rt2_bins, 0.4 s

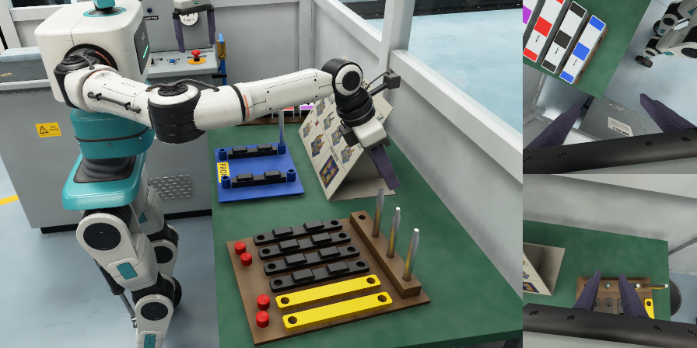R 670 -400 1022, 45 0 -89, 1 -100 0, 38. L 260 501 1072, 0 0 -100, -81 -59 0, 128. Base. Camera 336 -1135 1539, 7 84 -55, 99 -11 -4

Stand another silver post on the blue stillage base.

0 128 128 86 128 128 128 179 128 128 128 128 128 128 0 128 128 128
